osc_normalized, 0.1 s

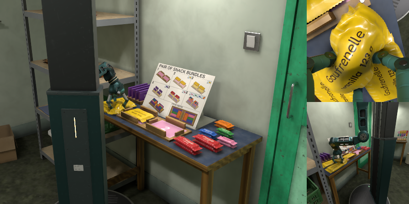R 308 -123 22, 4 2 -100, 23 97 3, 50, tips 0 -42 151, 27 15 150, -23 14 150. Base. Camera -1532 -385 730, 94 2 -34, 2 -100 1

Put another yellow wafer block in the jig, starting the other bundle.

[-0.003, -0.006, 0.000, 0.000, 0.000, 0.000, 0.51, 0.000, -0.006, 0.004, 0.000, 0.000, 0.000, -0.006, 0.003, 0.004, 0.000, 0.000, 0.000]
